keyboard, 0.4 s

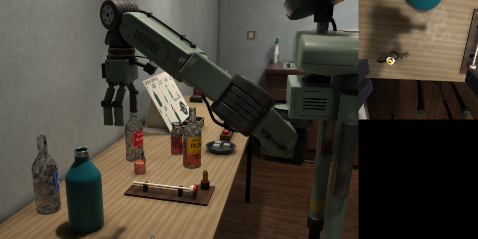R -136 235 885, 0 100 0, 23 0 97, 120. Base. Camera 558, 0 26 97, 100 0 0

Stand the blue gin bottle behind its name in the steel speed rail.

B 21 42 -1.3
